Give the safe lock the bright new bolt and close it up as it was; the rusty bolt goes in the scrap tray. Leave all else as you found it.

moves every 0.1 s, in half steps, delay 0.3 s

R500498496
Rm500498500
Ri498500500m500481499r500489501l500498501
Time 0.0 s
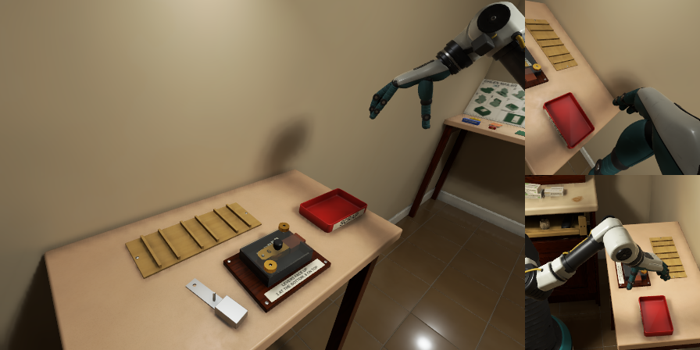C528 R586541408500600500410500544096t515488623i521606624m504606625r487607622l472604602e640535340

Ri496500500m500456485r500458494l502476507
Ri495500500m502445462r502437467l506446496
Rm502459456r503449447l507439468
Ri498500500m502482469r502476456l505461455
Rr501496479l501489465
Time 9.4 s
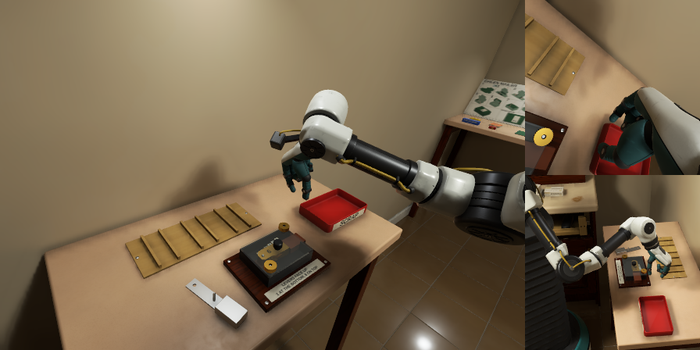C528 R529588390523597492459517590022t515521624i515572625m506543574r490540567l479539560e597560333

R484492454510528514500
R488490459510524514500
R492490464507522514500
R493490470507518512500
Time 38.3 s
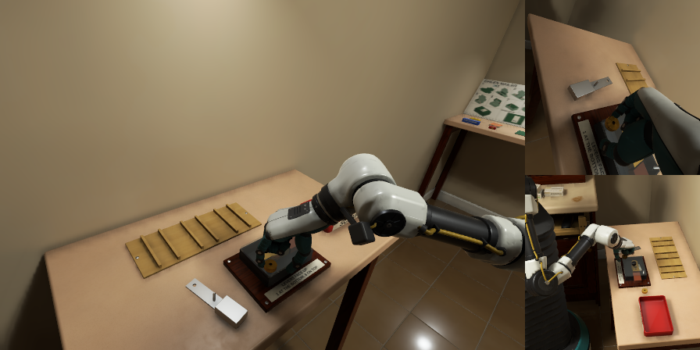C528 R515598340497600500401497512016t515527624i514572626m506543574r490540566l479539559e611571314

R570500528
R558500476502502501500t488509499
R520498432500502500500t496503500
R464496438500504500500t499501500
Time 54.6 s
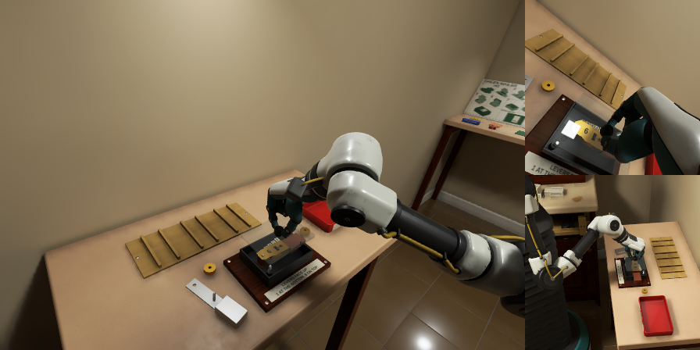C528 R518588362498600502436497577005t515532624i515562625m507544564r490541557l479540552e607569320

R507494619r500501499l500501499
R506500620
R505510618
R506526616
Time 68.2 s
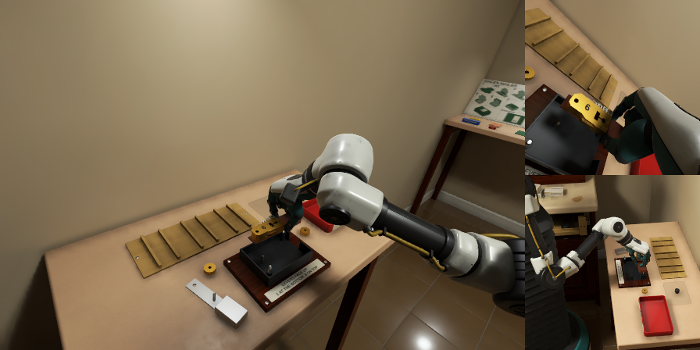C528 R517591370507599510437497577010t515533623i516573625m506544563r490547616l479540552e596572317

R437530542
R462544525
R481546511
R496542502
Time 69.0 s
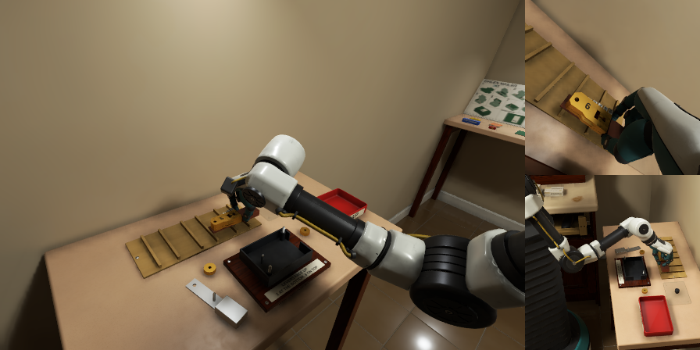C528 R498603383507599509437497577010t515533623i516573625m506544563r490547616l479540552e574573315

R499496497
hold
hold
R499498497500500500500t502523490i503471491r499500500
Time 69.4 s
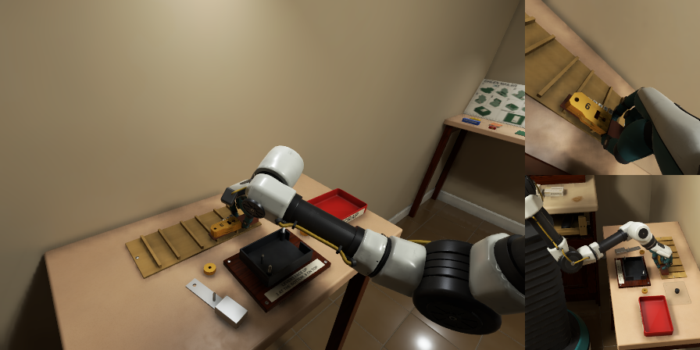C528 R498606383507599510437497577010t515533623i516573625m506544563r490547616l479540552e575573314

R499496497t500499500i500499500r500499500
Rt500498500i500503500r500501500
Rt500497500i501505500r500501500
R501488498t500489500i501507500m500500503r500492488l500499502
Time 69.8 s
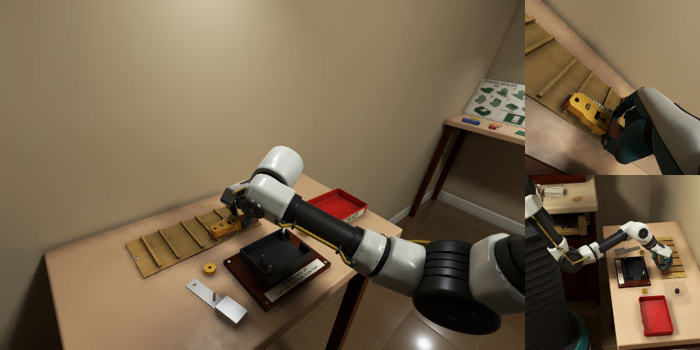C528 R497606383507599510437497577012t515532623i514573625m506544563r489547616l479540552e574573314

R501478498t500485500i500507500m500500506r501487469l500499504
R499466497t500490501i500502501m500500506r501491463l500499505
R499462497i500496501m500500506r501498472l500500505
R499464497i500494500m500500505r500503483
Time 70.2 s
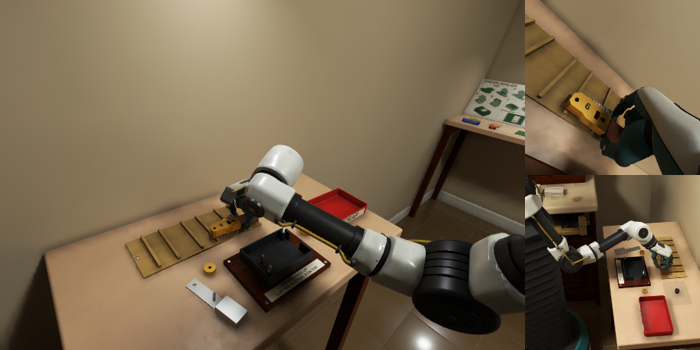C528 R498604383507599510437497577025t515522624i515581625m506544566r489538602l479540554e574573314

R501472498m500500504r500504490l500500502
Rr500503494
R501492498r500502497
Rm500500501
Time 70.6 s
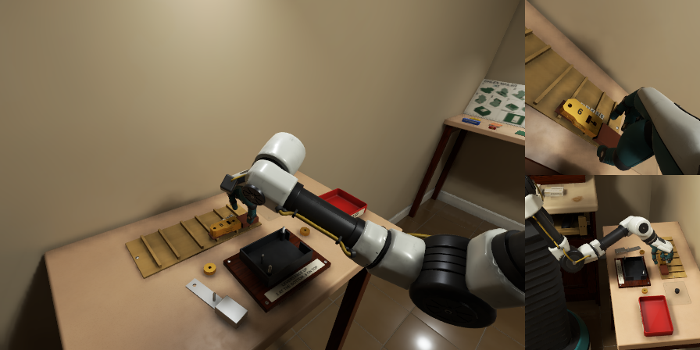C528 R497598383507599510437497577027t515517624i515576625m506543573r490538570l479539559e574572316

Rr500500499
Rr500500499
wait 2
R502498497
hold
R502496497
hold
R502496497
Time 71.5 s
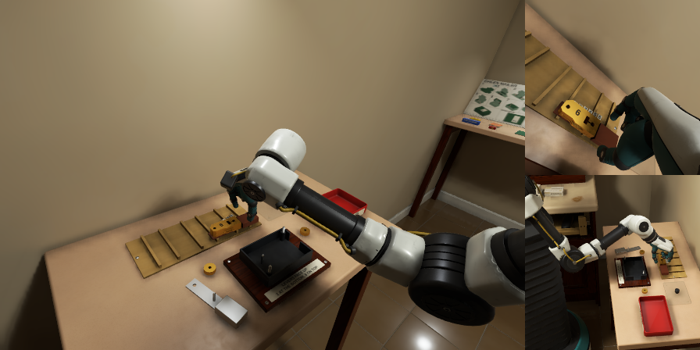C528 R498598383507599510437497577027t515517624i515576625m506543574r490540567l479539559e574572316

hold
B498501505
B492505518
B485508533
B482510539
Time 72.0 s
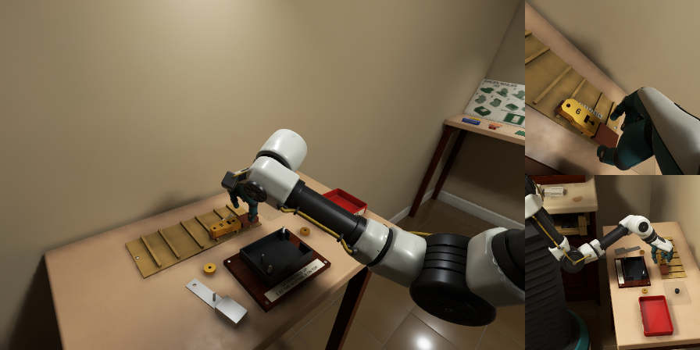C528 R498598383507599510437497577027t515517624i515576625m506543574r490540567l479539559e574572316

B486508531
hold
hold
hold
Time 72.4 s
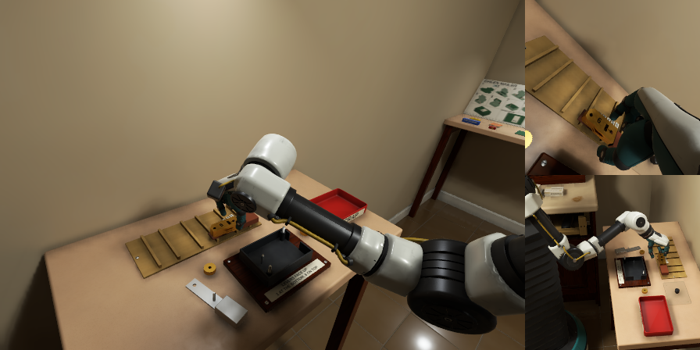C528 R489597370506599510430497571027t515517624i515576625m506543574r490540567l479539559e571572310

hold
hold
hold
hold
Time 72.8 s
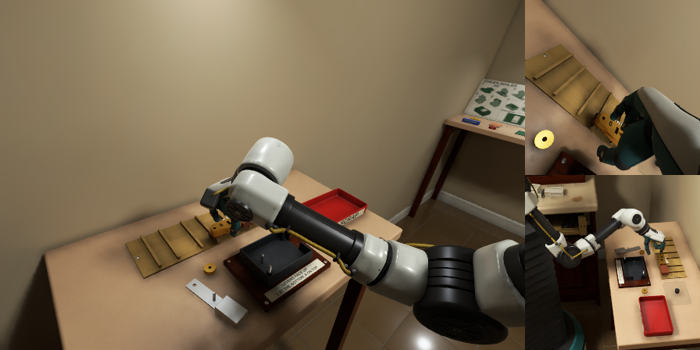C528 R488598370506599510429497571027t515517624i515576625m506543574r490540567l479539559e571572310

hold
R500498500
hold
hold
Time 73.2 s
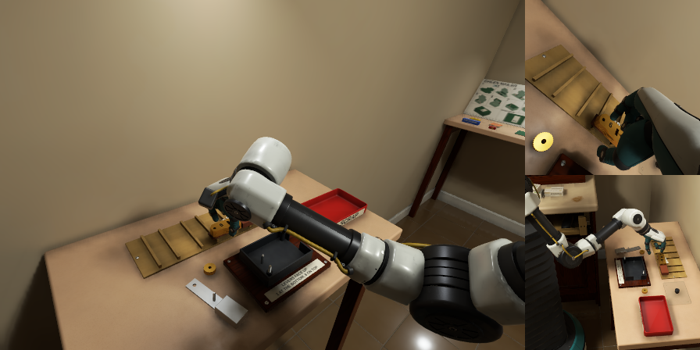C528 R488597369506599511429497571027t515517624i515576625m506543574r490540567l479539559e571572310

R501496493500506500500
R501496486500512500500
R503496477500520503500
R505496471500526503500
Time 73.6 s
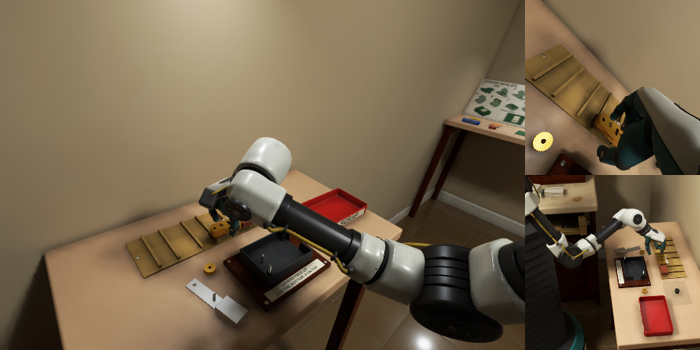C528 R488598369506599510429497571027t515517624i515576625m506543574r490540567l479539559e570572310

R505498465500532503500
R503496461500538503500
R504496460500540503500
R505496458500542503500
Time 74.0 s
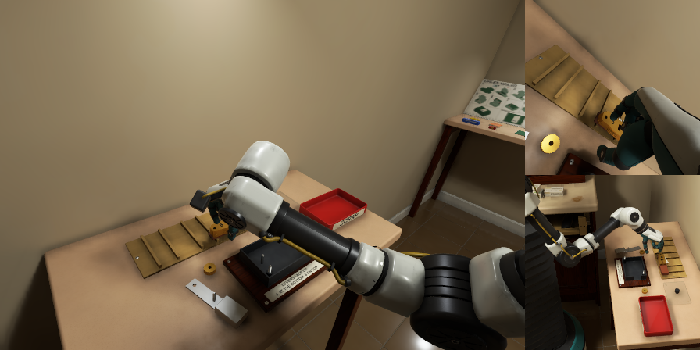C528 R489598365506599509440496580027t515517624i515576625m506543574r490540567l479539559e568574304

R505498458500542503500
R505498458499540504500
R505498458499540504500
R504496460500540503500
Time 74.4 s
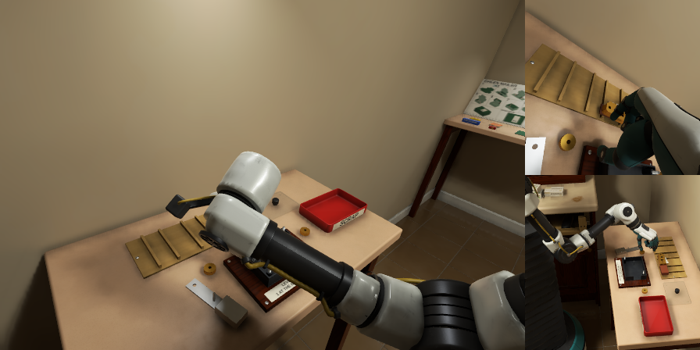C528 R489598357506600508464495593027t515517624i515576625m506543574r490540567l479539559e562576294

R503496461499542502500
R504498463499542502500
R505498465500540503500
R503498467500540503500
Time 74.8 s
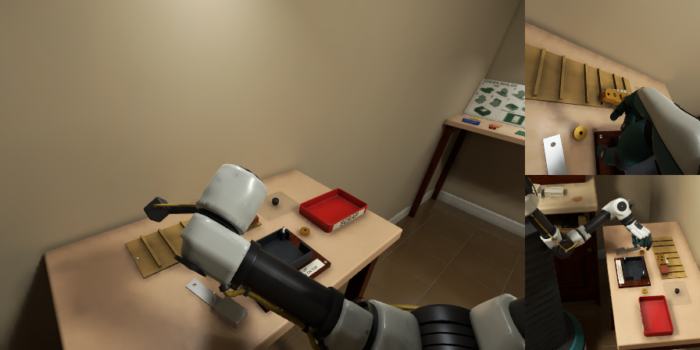C528 R490598350505600506491494599027t515517624i515576625m506543574r490540567l479539559e557576286

R504500470499540504500
R504500473499540504500
R506500474500540503500
R504500475499542502500
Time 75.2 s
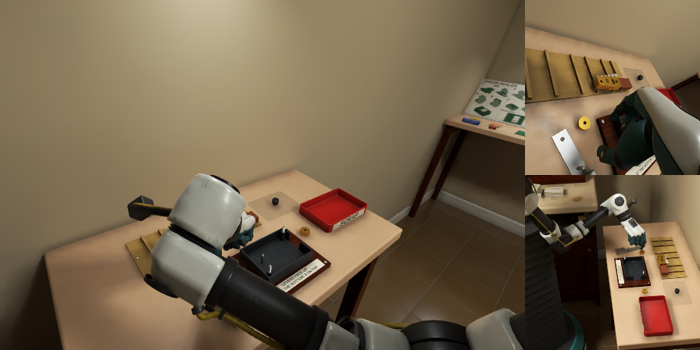C528 R491598343504600504519495598027t515517624i515576625m506543574r490540567l479539559e552574281

R503500477498542503500
R503502477499538504500
R505512465500526503500
R506522451500514500500
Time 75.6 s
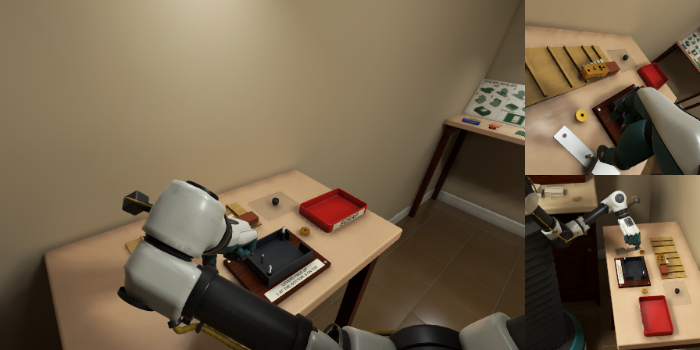C528 R491599339503600503545496589027t515517624i515576625m506543574r490540567l479539559e547572280

R507528457
R504524473
R503516490
hold
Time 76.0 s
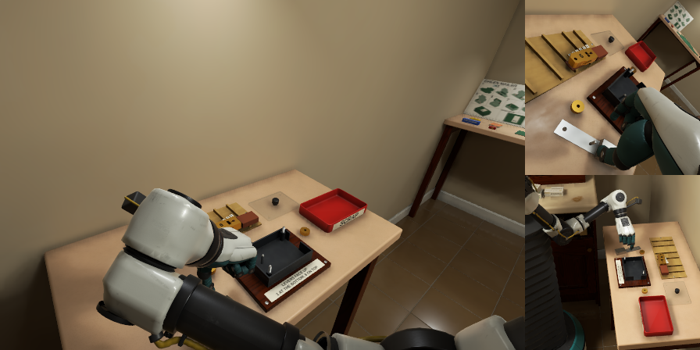C528 R492602332502600502559497581027t515517624i515576625m506543574r490540567l479539559e547572275

hold
hold
hold
R501504496
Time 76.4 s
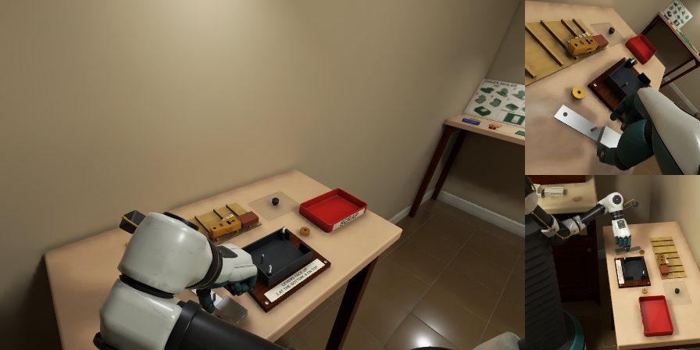C528 R493605330502600502559497581027t515517624i515576625m506543574r490540567l479539559e548572274

R501514493502502501500
R501520493
R501516496
hold
hold
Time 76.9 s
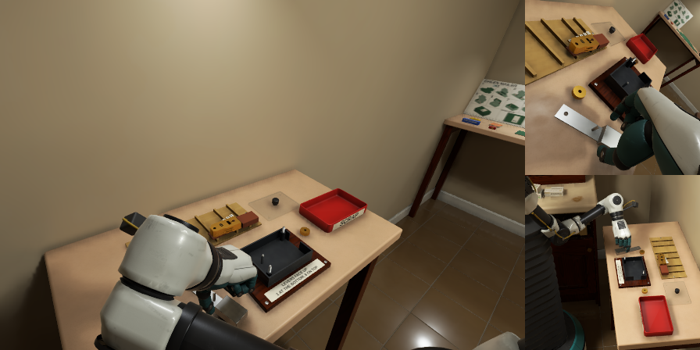C528 R492607329502600502559497581027t515517624i515576625m506543574r490540567l479539559e548573273

R501498498
hold
hold
hold
Rt500506500i500495500
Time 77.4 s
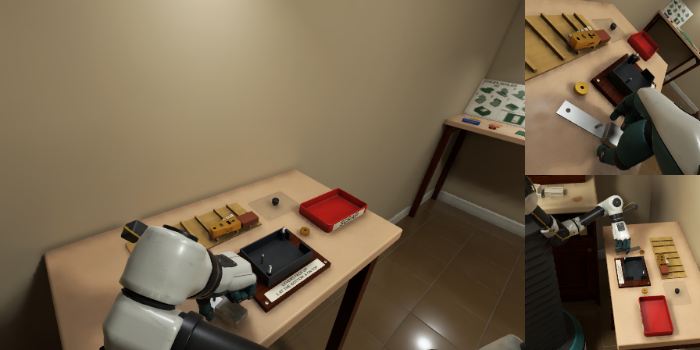C528 R492609329502600503559497580027t515517624i515576625m506543574r490540567l479539559e549573273

Rt500512500i500489500
Rt500512500i500489500
Rt500504500i500495500
Rt501505498i501495498m500500499r500500499
Rt501512496i502489497m500500497r500500497l500500497
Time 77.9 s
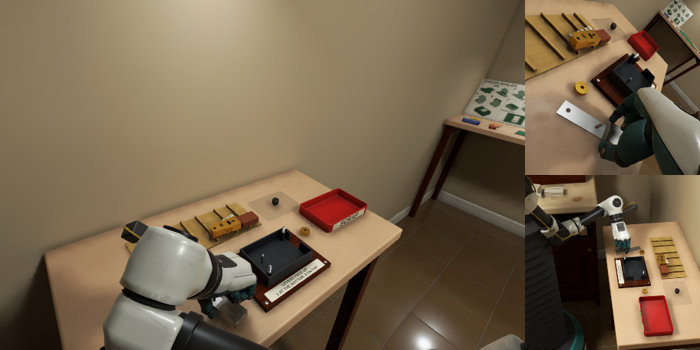C528 R493609329502600503559497580016t515525625i515569625m506543574r490540567l479539559e549573273

Rt501516495i502485495l501500497
Rm500500497r500500497
R501492498t501516496i502484496m500500497r500500497l501501498
R501482498m500500497r500500497l501501498
R501468498m500500497r500500497l500500498
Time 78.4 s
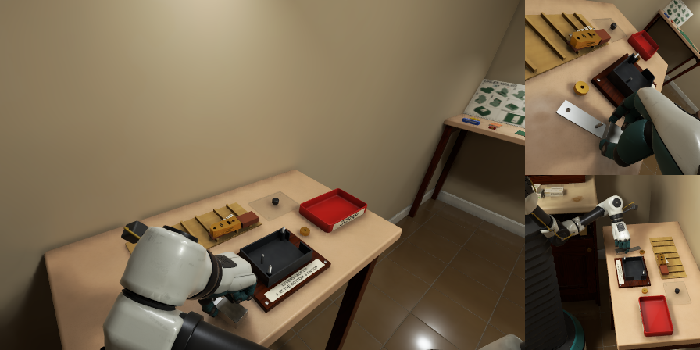C528 R493609329502600503559497580014t515526624i515568625m506544571r490540564l479539556e549573273

R500450500m500500497r500500497l500500498
R496434502
R487434513m500500497r500501497l500501498
R481444523498500499500
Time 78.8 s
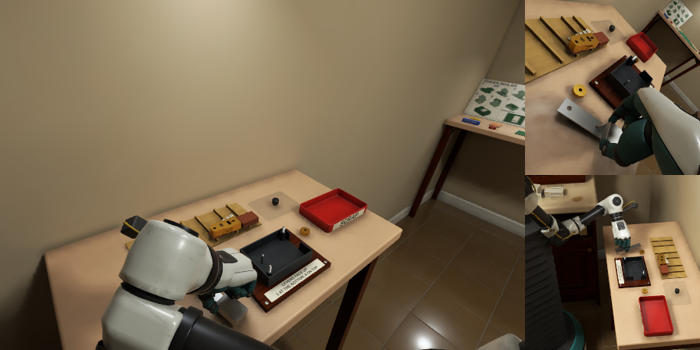C528 R493605330502600503559497580014t515526624i516568625m506544567r490540560l479540554e548572273

R479466527
R483484522m500501498r499501499l500501499
R491494511
R498494503
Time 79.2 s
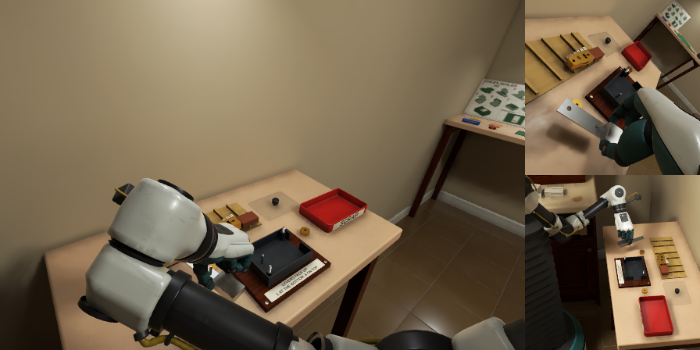C528 R489595334502600502559497580014t515526624i516568625m507544565r491540557l479541552e542569278

Rt502516496r500502499
hold
hold
B502499495
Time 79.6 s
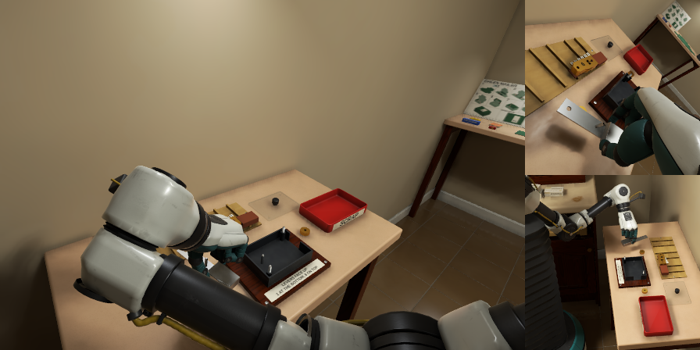C528 R488595335502600502559497580015t515526624i516568625m507545563r490542557l478542551e541568279

B509496481
B517492464
B522490455
B519491460
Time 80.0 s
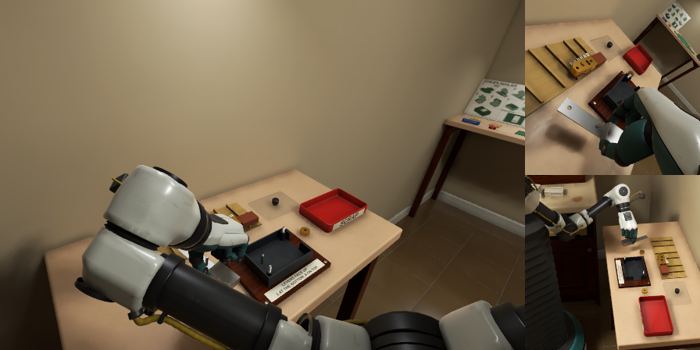C528 R489594337502600502561497579015t515526624i516568625m507545563r490543556l478542551e541568281

B511496478
hold
hold
R506490487502500501500
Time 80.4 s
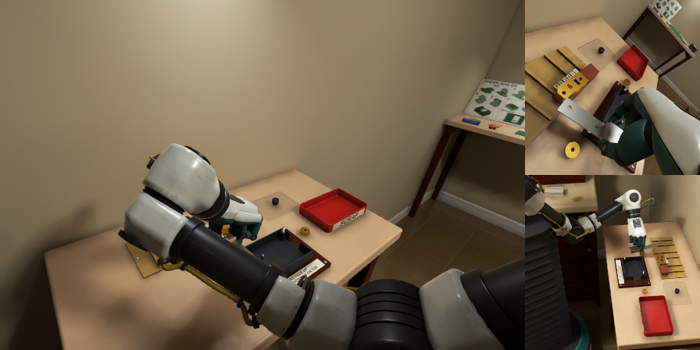C528 R494596353503600501569497572015t516526624i516568625m507545563r490543556l478542551e541568290

hold
hold
hold
hold
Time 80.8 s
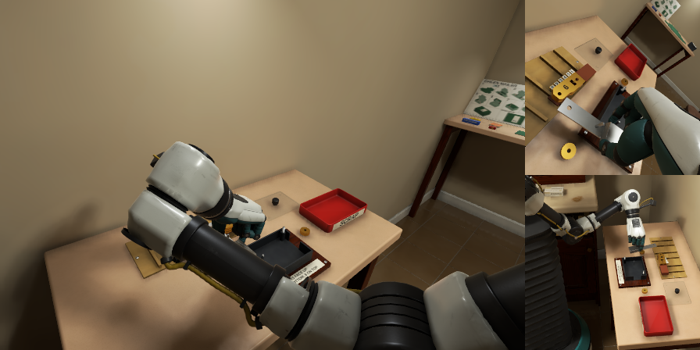C528 R495594350502600502569497573015t516526624i516568625m507545563r490543556l478542551e541568289

hold
hold
hold
R506494499500494500500
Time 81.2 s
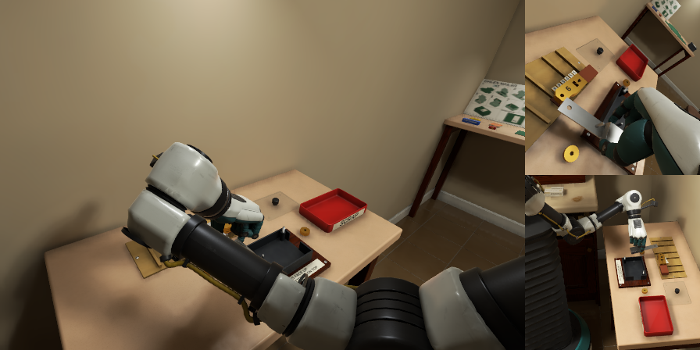C528 R495595352502600502569497573015t516526624i516568625m507545563r490543556l478542551e541568289

R508496502498488499500
R515496507499482497500
R519496507499476497500
R525494509498468496500
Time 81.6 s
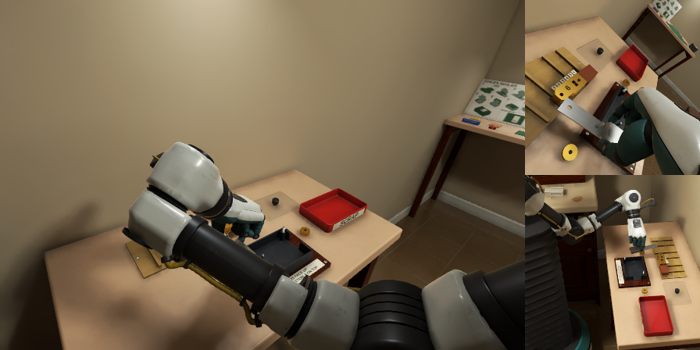C528 R495595352502600501566497575015t516526624i516568625m507545563r490543556l478542551e542569289

R527494510497462498500
R529494511498460496500
R529494511498460496500
R529494511496460495500
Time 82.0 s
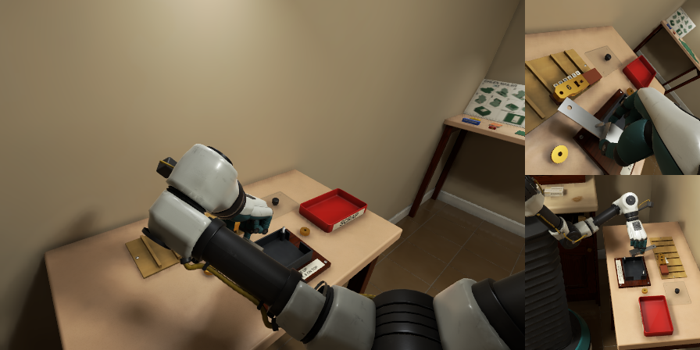C528 R500595354504600500550498587015t516526624i516568625m507545563r490543556l478542551e548572289

R529494511498460496500
R529496511498460496500
R530496512498460496500
R529496511495460497500
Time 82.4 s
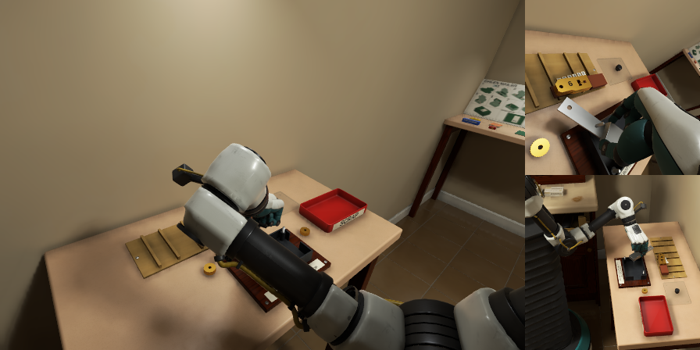C528 R505594357507600499525499597015t516526624i516568625m507545563r490543556l478542551e557576290

R529496511495462497500
R529494511498462496500
R527494510498460496500
R524496507498460496500
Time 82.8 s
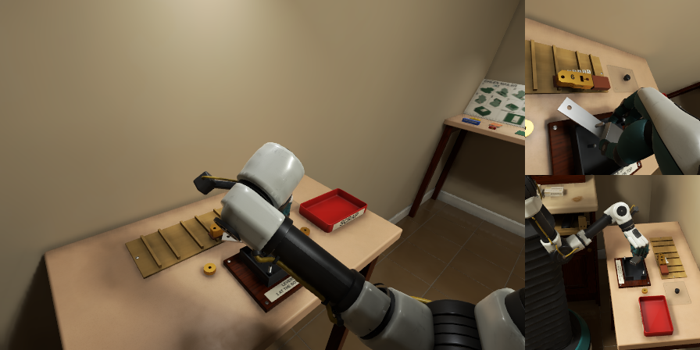C528 R511595359509600499498501600015t516526624i516568625m507545563r490543556l478542551e567579293

R521496508495460497500
R519496507495460497500
R517496506498460496500
R514496504498460496500
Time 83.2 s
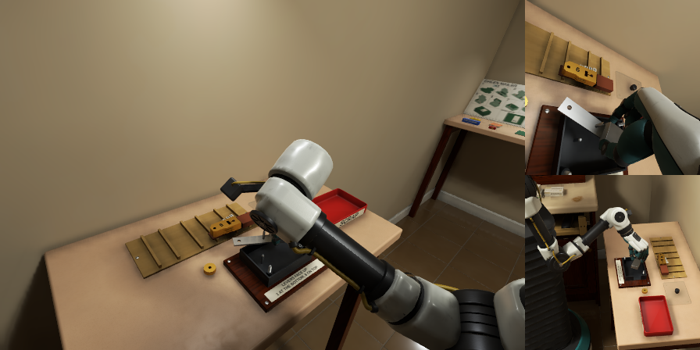C528 R516595361512599500471504596015t516526624i516568625m507545563r490543556l478542551e579579300

R512496503497464498500
R519498507497470498500
R525502509498476499500
R527506510
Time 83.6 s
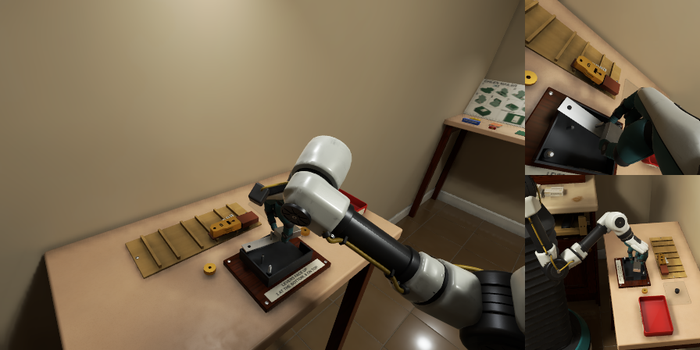C528 R519595363514599501447507585015t516526624i516568625m507545563r490543556l478542551e590577308

R522508506500494500500
R512506503
hold
hold
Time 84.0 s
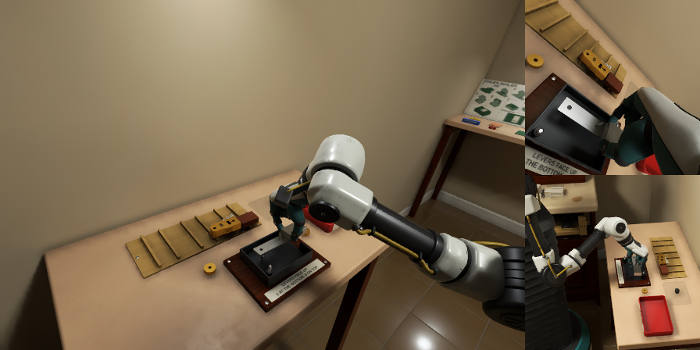C528 R524597365515599502438508578015t516526624i516568625m507545563r490543556l478542551e602573315

R498496499
hold
R499498502
hold
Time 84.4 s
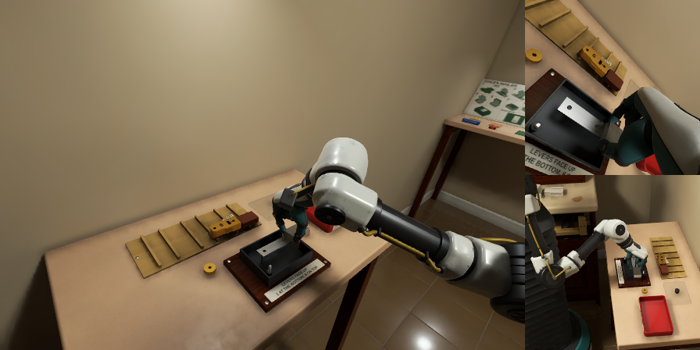C528 R524597365515599502438508578015t516526624i516568625m507545563r490543556l478542551e603572315

hold
hold
R497496498504500493500
R493496496506500487500
R493496493505500489500
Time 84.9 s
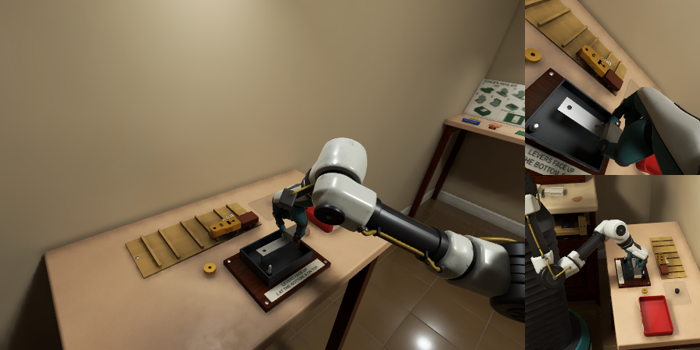C528 R524598366515599502438508578015t516526624i516568625m507545563r490543556l478542551e603572315

R496496495
R501500498
R501502498501500498500
R501504498
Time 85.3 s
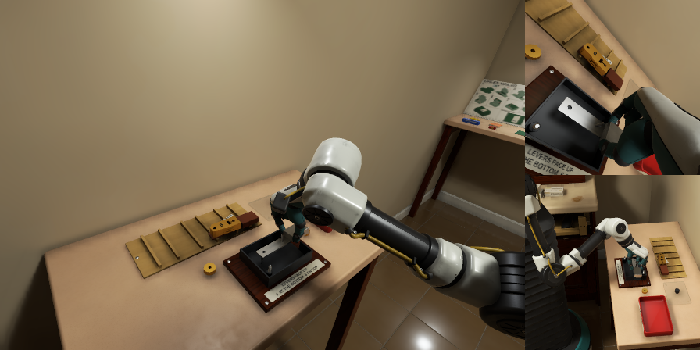C528 R524597365521598504439510578015t516526624i516568625m507545563r490543556l478542551e597575311

R498504496
hold
hold
hold
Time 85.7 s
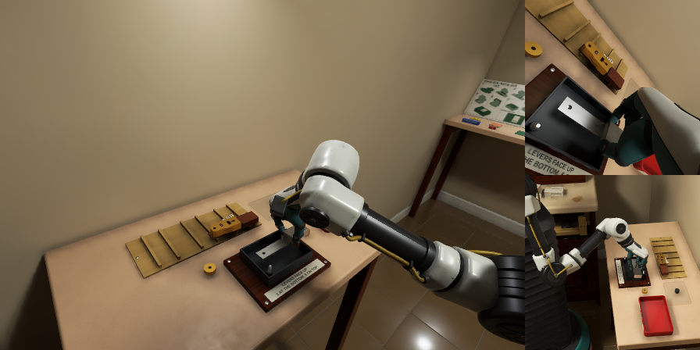C528 R524599366522598505439510578015t516526624i516568625m507545563r490543556l478542551e597575311

hold
hold
hold
hold
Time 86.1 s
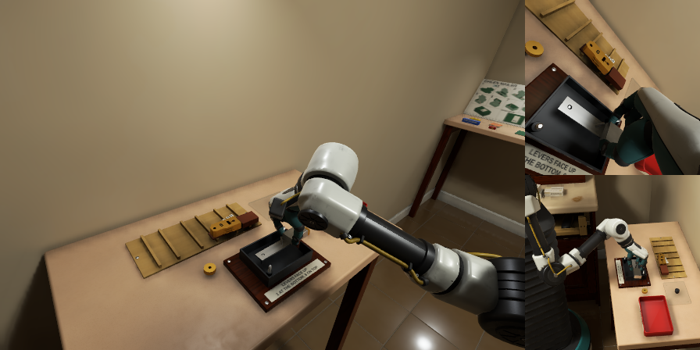C528 R524599365522598505439510578015t516526624i516568625m507545563r490543556l478542551e596575310

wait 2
R501500498498498499500
R500500500
R497500501498496499500t500516496i502484495
R497498501501494503500
R499502497503496507500
R503504495506498509500
